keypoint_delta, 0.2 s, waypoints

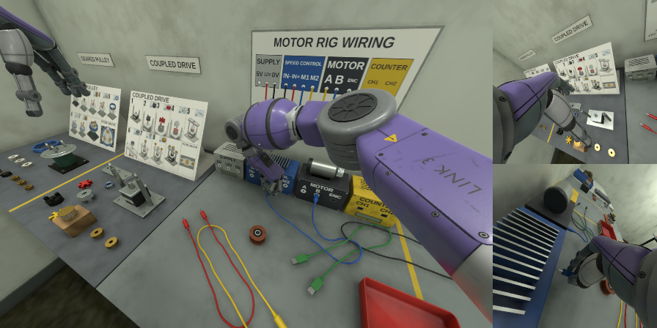R 76 393 391, 0 100 0, 81 0 -59, 6, tips 14 34 125, 24 55 126, 6 55 125, -10 43 56. L -327 81 306, 0 100 0, 18 0 -98, 96, tips 15 12 123, 21 -106 124, 4 -106 125, -13 -107 122. Base. Camera 444, 0 59 80, 100 0 0

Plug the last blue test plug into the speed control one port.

R504500508505500496495500504t502514496i498492497m500494497r500500500 L500500500 B500500500
